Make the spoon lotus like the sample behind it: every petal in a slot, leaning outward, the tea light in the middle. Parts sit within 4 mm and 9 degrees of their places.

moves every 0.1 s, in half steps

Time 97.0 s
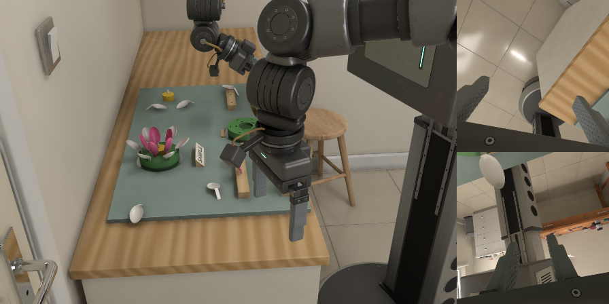C531 R527629564583556496506498600037e494558615 L511623405500600500463500593110e572537388

R501500504 B500500438
B500500431
L500500503 B500500427
R501500501 B500500425
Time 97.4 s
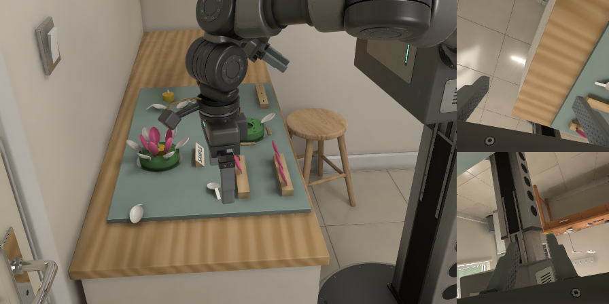C531 R539629583580556479527498596037e516558639 L489623431500600500484500599110e545537401

B501500426
B501500428
B500500433
B500500439
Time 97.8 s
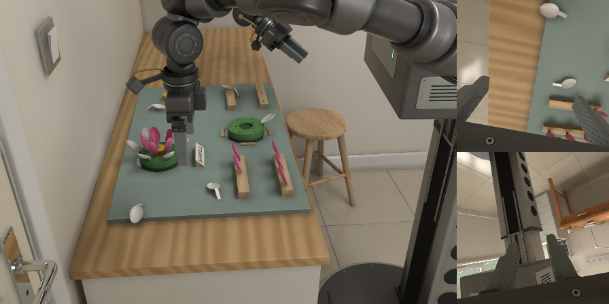C531 R553630599574556462547498588037e544558659 L473623461500600500505500600110e521537420

L503498497 B500500448
B500500459
L499500496 B500500471
R499500496 B501500485
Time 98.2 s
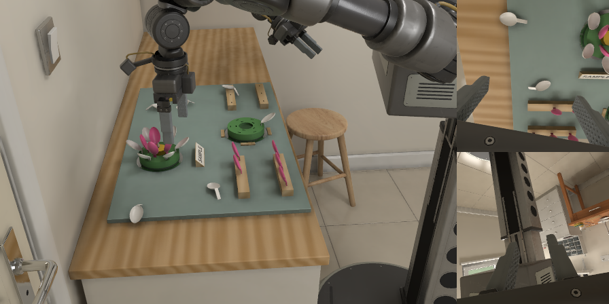C531 R563630606569556454557499582037e563558667 L467622478500600500517500599110e509537434

R497498494 L499502493
L500502494
hold
hold
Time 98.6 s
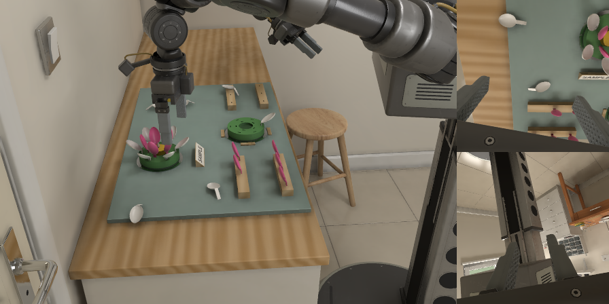C531 R562629605569556454557498582037e564558668 L467623477500600500517500599110e508537434

hold
hold
hold
hold
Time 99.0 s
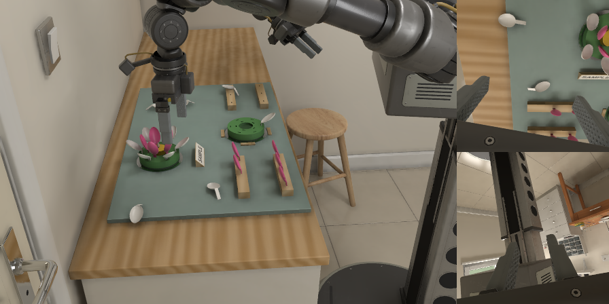C531 R562629605569556454557498582037e563558668 L467623478500600500517500599110e508537434

R489502499503514503500
R474506501507530507500
R453512504512552513500
R436518506520572517500
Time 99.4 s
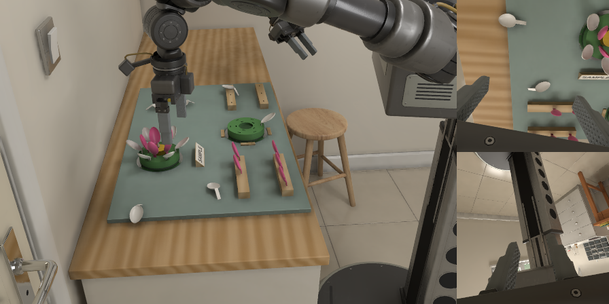C531 R556631606552563442575498566037e571561672 L467623478500600500517500599110e508537434

R417522510529590517500
R407522513533602516500e600526537
R403522517536608511500e575516524
R401522521539610505500e540506515
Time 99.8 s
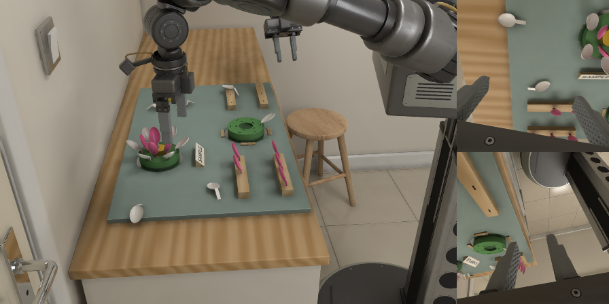C531 R538636609504580440600497502037e589566680 L467622478500600500517500599110e508537434

R402522526538610498500e497496500
R408520529537610491500e454482485
R412522531535610482500e415464468
R416520529531610478500
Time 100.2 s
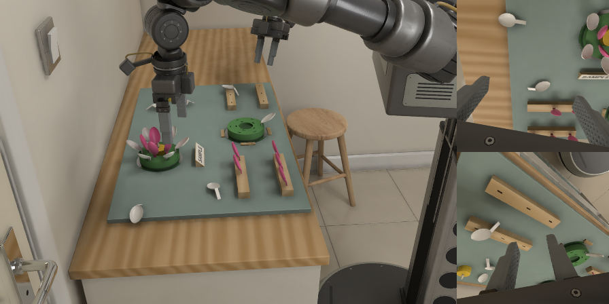C531 R520640615477593471574497433037e582563677 L467623478500600500517500599110e508537434

R419520530527608473500
R425520527522606467500
R428520524515606463500
R431518522509606462500e390484413
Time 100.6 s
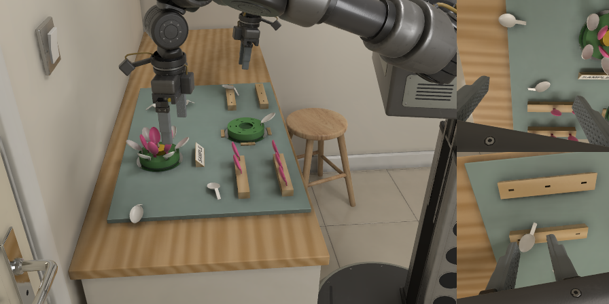C531 R505644620489599497509498400037e558557664 L467623478500600500517500599110e508537434

R437520516503600465500
R446524511497586470500
R461532508495562480500
R476536506496540487500
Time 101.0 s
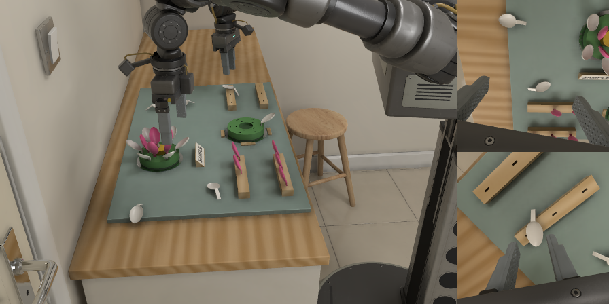C531 R495649622507600497457500410037e543559651 L466623478500600500517500599110e508537434

R490526504497520494500
hold
hold
hold
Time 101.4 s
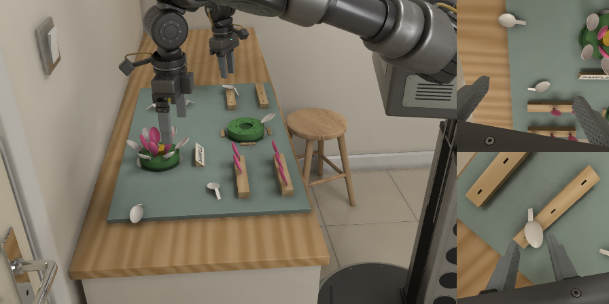C531 R494652622508600496452500412037e541562649 L467623478500600500517500599110e508537434

hold
R500512500
R500526497501498501500
R503540497
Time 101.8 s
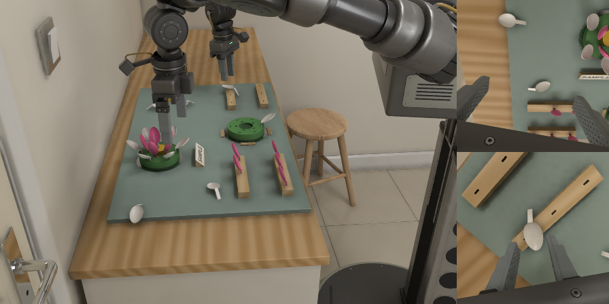C531 R494655622507600496453500412037e541563649 L467623478500600500517500599110e508537434

R503544497
R501538499
R501528499500498500497
R501518499
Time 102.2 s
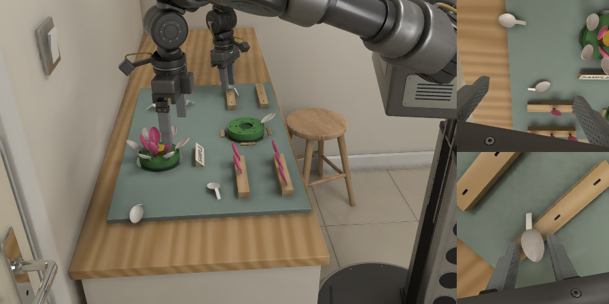C531 R495662622507600496454500411034e540568649 L467623478500600500517500599110e508537434

R501510499500500500500
R501504499500500500497
hold
R500500500500500500497
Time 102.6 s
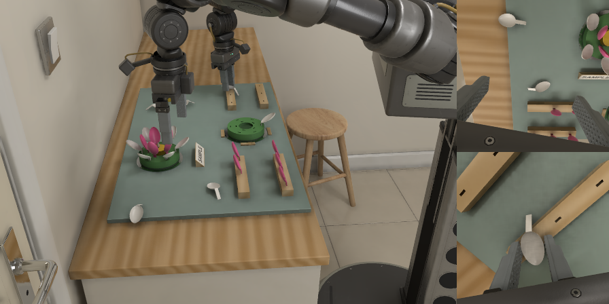C531 R495663622507600496454500411028e540569649 L467623478500600500517500599110e508537434

hold
R500500500500500500497
hold
R500500500500500500497
hold
R500500500500500500497
hold
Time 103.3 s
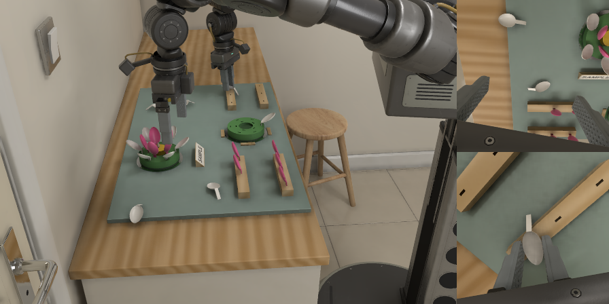C531 R495663622507600496454500411024e540569649 L467623478500600500517500599110e508537434

R501496499500500500497
R501480499e501478499
R500460492501494501497e504470502
R502446458505476509500e499462493
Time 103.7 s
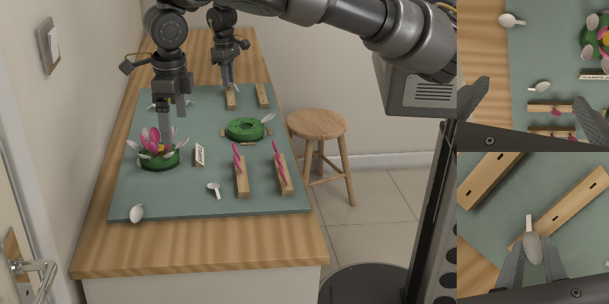C531 R495658620507600497456500410023e540566649 L467623478500600500517500599110e508537434

R504446421509454516497e491458481
R505460388510436523500e481460466
R504474373508428527497e473470455
R505484364504424529500
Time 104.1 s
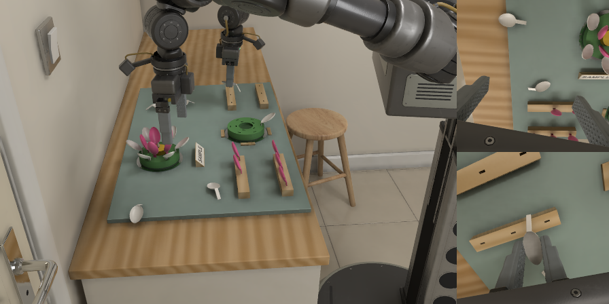C531 R496650598490599503498503400022e537559643 L467623477500600500517500599110e508537434

R505486361501424528500
R505486361497424530500
R505486359494424529500e472498450
R508486356488424529500e477504459
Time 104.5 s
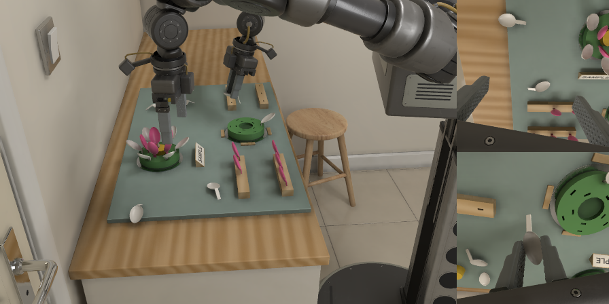C531 R497648571471595490548506413022e531558633 L467623478500600500517500599110e508537434

R509484355484424527500
R510490362483428523500
R511500375482436519500
R508518410485454513500
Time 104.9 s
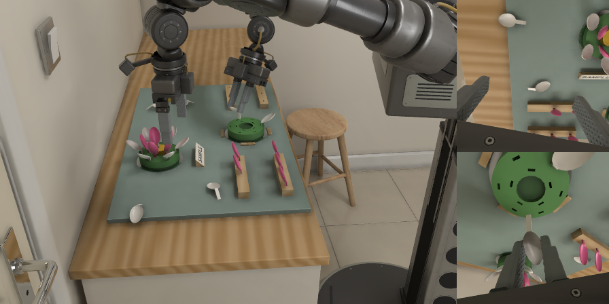C531 R499646544468588465582508443022e526563626 L467623478500600500517500599110e508537434

R503530449490474507500
R501526480494488503500e497528500
hold
hold
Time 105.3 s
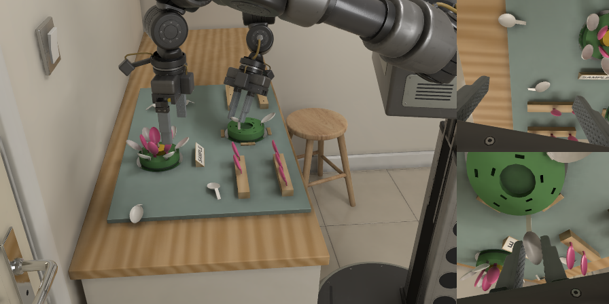C531 R499651540469586460586508450022e525569625 L467623478500600500517500599110e508537434

hold
hold
R500502500
R500506500
R500510500
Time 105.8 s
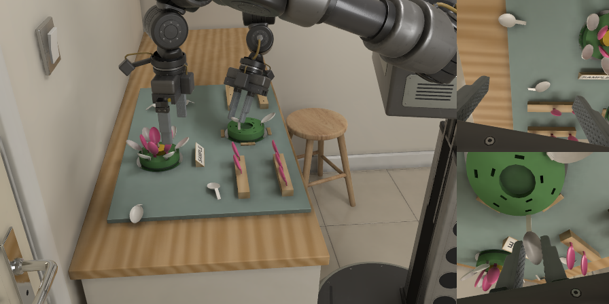C531 R499651540469586460586508450022e525569626 L467623478500600500517500599110e508537434

R500510500
R500508500
R500508500
R500508500
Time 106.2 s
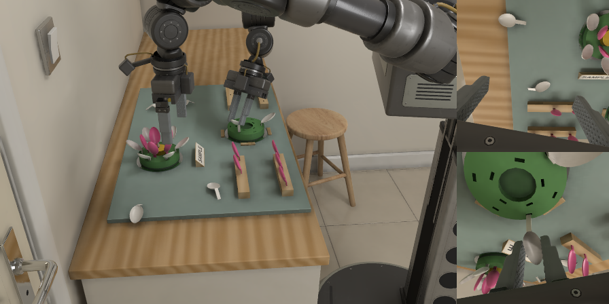C531 R499653540469586460586508450022e525571626 L467623478500600500517500599110e508537434

R500510500
R501510499
R501512499
R500512500
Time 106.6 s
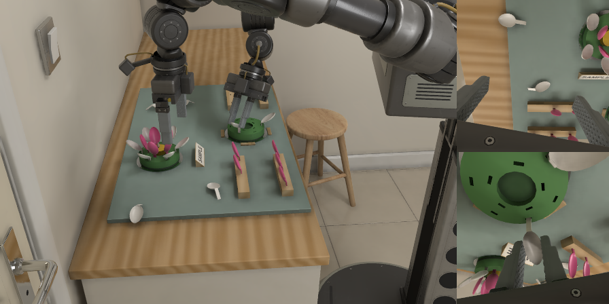C531 R499655539469586460586508450022e525573625 L467623478500600500517500599110e508537434

R500512500
R500512500
R501510501
hold
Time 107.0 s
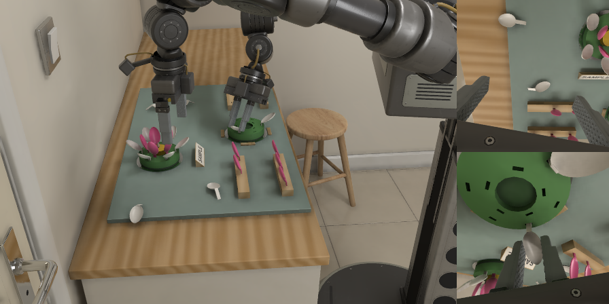C531 R499657539469586460586508450022e525575625 L467623478500600500517500599110e508537434

R500500500
hold
R500496500
hold
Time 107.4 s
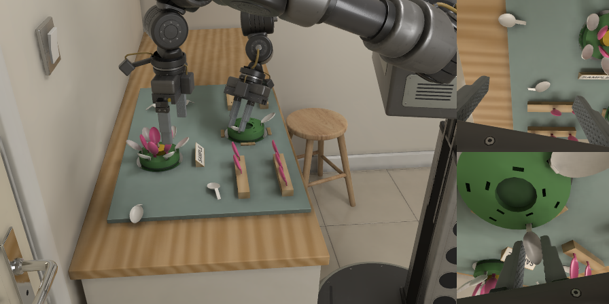C531 R499657540469586460586508450022e525575625 L467623478500600500517500599110e508537434

hold
hold
hold
R500502500494502505500
R500502503492502509500
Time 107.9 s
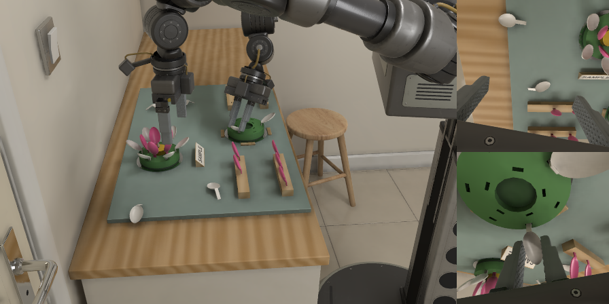C531 R499657539468585459586508449022e526575626 L467623478500600500517500599110e508537434

hold
R501500501497500503500
hold
hold
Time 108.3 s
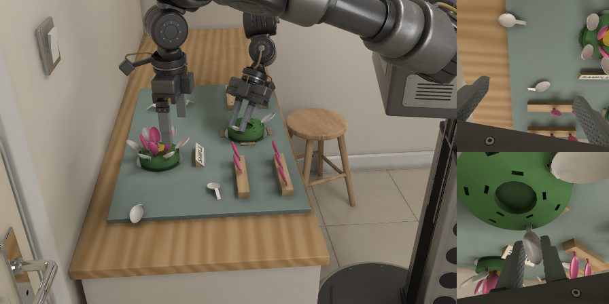C531 R499657540465583457585509449022e527578629 L467623478500600500517500599110e508537434

R500500500500500500512
hold
hold
hold
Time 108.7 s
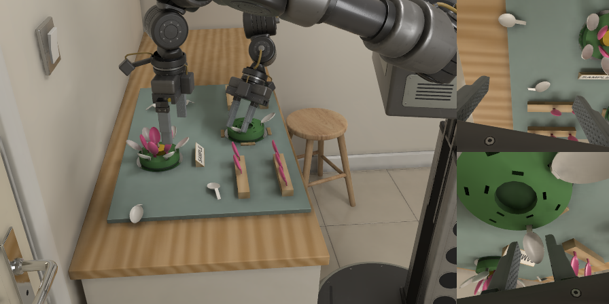C531 R499657540465583457585509449034e527578629 L467623478500600500517500599110e508537434

hold
R500486500
R500468500
R492454509501502499500
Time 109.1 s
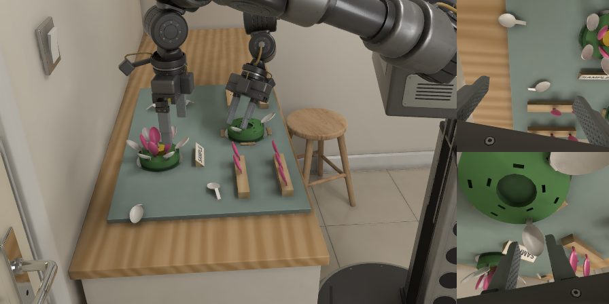C531 R499654540465583457585509448034e527576629 L467623478500600500517500599110e508537434

R483450523506504497500
R464464553510508491500
R444486585518514484503e511452512
R428502605521518481500e509462510
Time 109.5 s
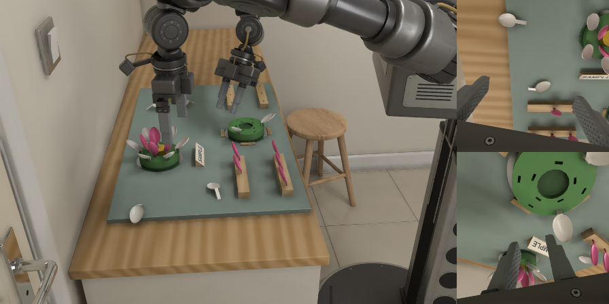C531 R491648552469589467582508443034e528566631 L467623478500600500517500599110e508537434

R423506612522520480500e505468503
R426508612521520478500
R426508612521520476500
R427508611520520477500
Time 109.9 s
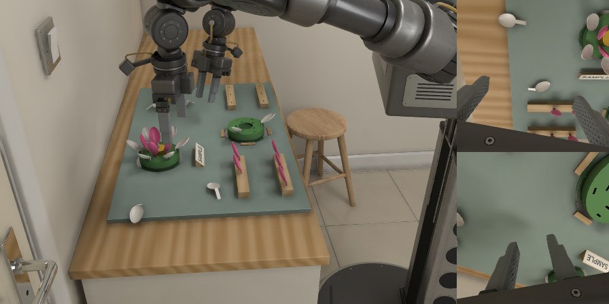C531 R476650574480596483575504434037e528562630 L467623478500600500517500599110e508537434

R426508612518520476500
R430512608518520476500
R435516598517518477500
R449522575512514484500
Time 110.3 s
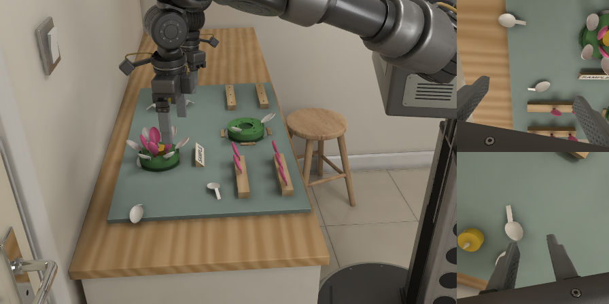C531 R462652595495600495566500425037e523563618 L467623478500600500517500599110e508537434

R465528548508510491500
R483528523504506496500
hold
hold
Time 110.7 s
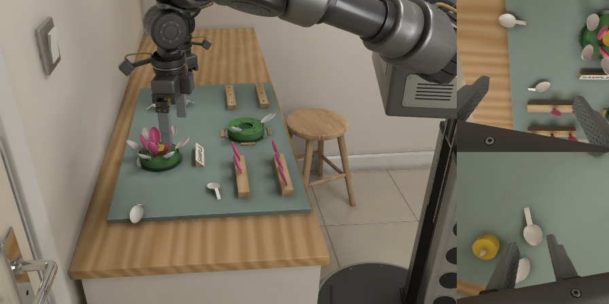C531 R459656600498600498563499422037e520569609 L467623478500600500517500599110e508537434

R500500500
hold
R500502500
R499514499
R497528497500498500500
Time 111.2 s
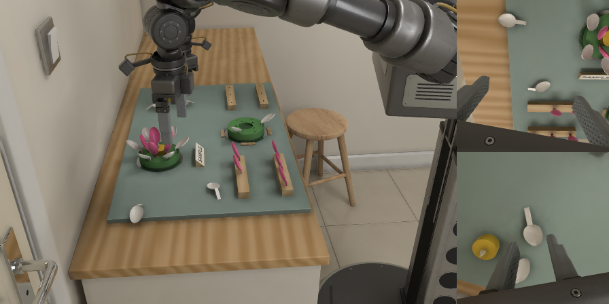C531 R459657599498600498563500422037e520570609 L467623478500600500517500599110e508537434

R497538497
R499542499
R497536500
R499528499500500500497
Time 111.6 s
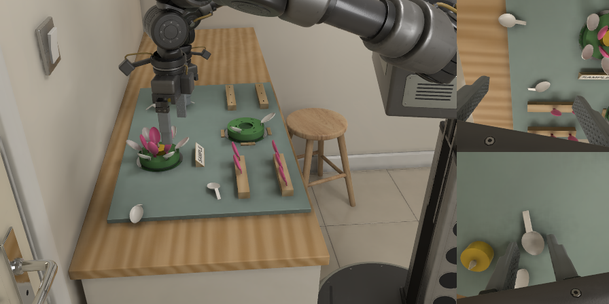C531 R458665599498600498564500423037e519576606 L467623478500600500517500599110e508537434

R499516499
R501510499500500500497
R501504501
R501502501500500500497
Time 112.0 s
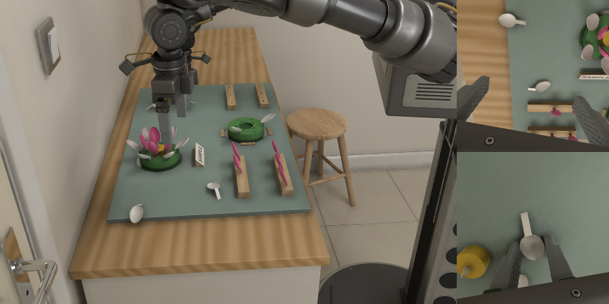C531 R458667599498600498564500423031e519578606 L467623478500600500517500599110e508537434

hold
R500500500500500500497
hold
R500500500500500500497
hold
R500500500500500500497
hold
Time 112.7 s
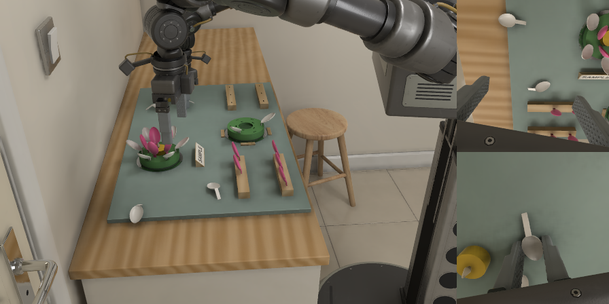C531 R458667599498600498564500423025e519578605 L467623478500600500517500599110e508537434

R500500500500500500497
R500496500
R503480497500496500497e503474516
R511466488497492503500e509458540 Le500500500
R532462466488476511497e523458589
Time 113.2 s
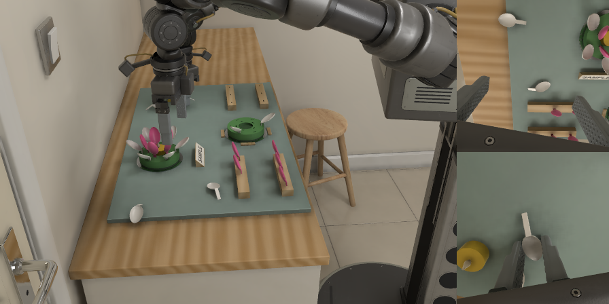C531 R459663597497600496567500426023e520574609 L466623477500600500517500599110e508538434

R547462445481462517500e536464615
R565468423472446523500
R577470407465438524500
R588470394459432520500
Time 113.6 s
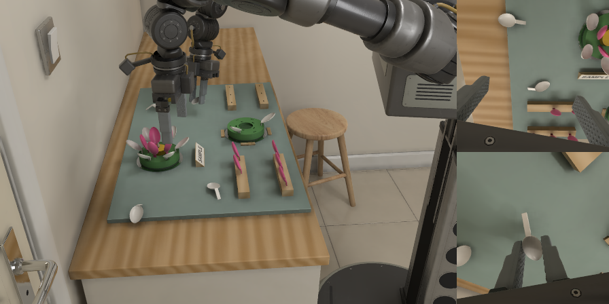C531 R473657582487596474589500455023e528569631 L467623478500600500517500599110e508537434

R595472391455428516500
R598472394453428510500
R601472396452430503500e517524531
R602472398450430499500
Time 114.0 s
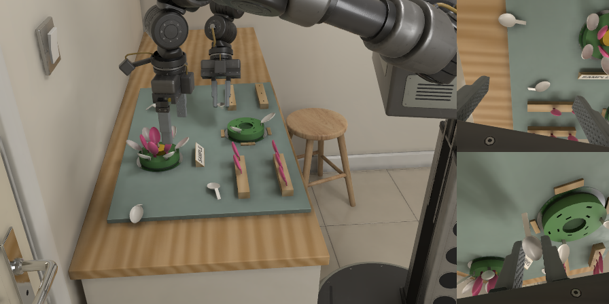C531 R492651561502582443600499501023e534573642 L467623478500600500517500599110e508537434

R603472397451428493500
R603476402454430488500
R597484410460436485500
R575502433468450485500
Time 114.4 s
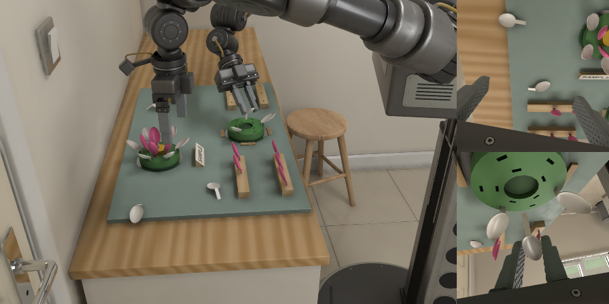C531 R511647543537562430589499546023e531579636 L467623478500600500517500599110e508537434

R546522461481470490500
R521524484490486495500
R509512495
hold
